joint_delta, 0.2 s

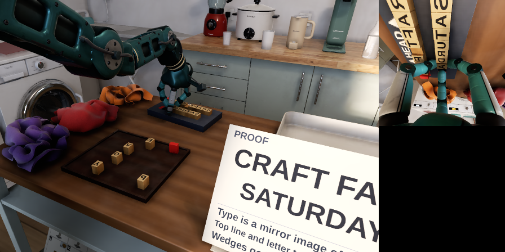R joints -5 51 41 -15 -56 -130, 715 71 40, 12 27 -96, -82 57 6, 19, tips 0 -20 152, 18 10 152, -12 7 149. Torso joints 689. Base. Camera 1 -355 406, 79 39 -47, 45 -89 2

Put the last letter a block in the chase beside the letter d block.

R500500500499500500502t500499500i501501500m499501500 B500500500
